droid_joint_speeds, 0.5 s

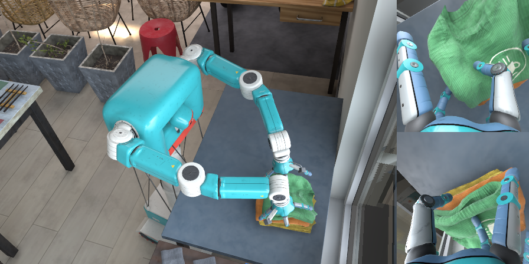R joints 85 23 -69 33 90 -79 -98, 653 -150 99, 10 15 -98, -56 83 7, 54, tips 0 -34 123, 89 0 115, 0 34 123, -96 0 109. L joints 94 11 -85 44 -88 73 -6, 599 -5 101, 19 -5 -98, 51 -85 14, 55, tips 0 34 123, 96 0 109, 0 -34 123, -97 0 108. Torso joints 413. Base. Camera 851 -841 1369, -41 53 -74, 86 50 -12

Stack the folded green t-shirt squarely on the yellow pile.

[0.00, 0.00, 0.01, -0.04, 0.00, 0.00, -0.04, 0.57, 0.000, 0.000, 0.000, 0.000, 0.000, 0.000, 0.000, 0.000, 0.000, 0.000, 0.000, 0.000, -0.01, 0.06, -0.01, 0.09, -0.01, -0.01, 0.04, 0.57, 0.000, 0.000, 0.000, 0.000, 0.000, 0.000, 0.000, 0.000, 0.000, 0.000, 0.000, 0.000, 0.000, 0.000, 0.000, 0.000]
